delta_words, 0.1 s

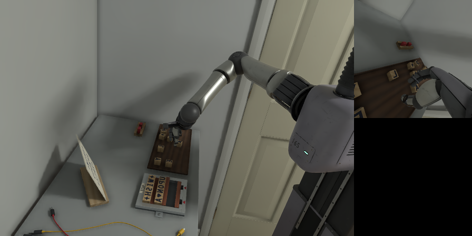R 76 631 955, 1 100 -5, -25 5 97, 29, tips 12 19 104, 20 60 105, 6 60 105, -8 34 55. Base. Camera 1495, 7 48 88, 99 -14 0

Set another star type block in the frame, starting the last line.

R left 5 down 5 away 38 tipaway 2 cw 11 open 1t500500500i500500500m500500500r500500500 B500500500
